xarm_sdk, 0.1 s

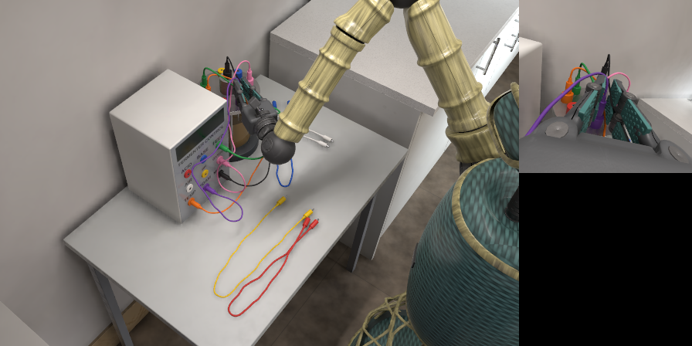R 747 -279 278, 68 -73 4, -73 -68 -1, 12. Base. Camera 357 805 1283, 19 -62 -76, -95 -31 2
arm.set_servo_cartesian([746.6, -279.0, 278.1, -7.9, -87.5, 141.0])
arm.set_gripper_position(92)
base.move(0.0, 0.0, 0.0)

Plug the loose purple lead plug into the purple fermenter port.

arm.set_servo_cartesian([747.7, -279.0, 269.1, -9.4, -87.8, 142.5])
arm.set_gripper_position(0)
